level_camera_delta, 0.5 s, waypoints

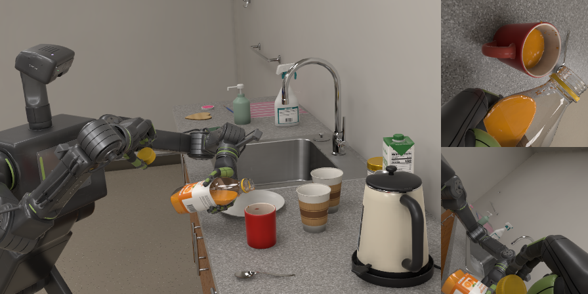R -199 398 1266, 30 78 54, 5 -58 81, 34, tips 15 23 124, 24 70 125, 6 73 125, -10 43 56, -22 41 51. L -59 570 1434, -54 4 -84, -35 -92 18, 49, tips 13 -15 124, 22 -81 125, 4 -77 130, -12 -82 121, -27 -86 110. Camera 696, -2 29 96, 100 7 0

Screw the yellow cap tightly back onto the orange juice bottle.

R500500500500500500485t500511498i499495499m500495499r500500500l501499501 L500499500501500501485t507449480i499529494m501534488r500505500l500501500
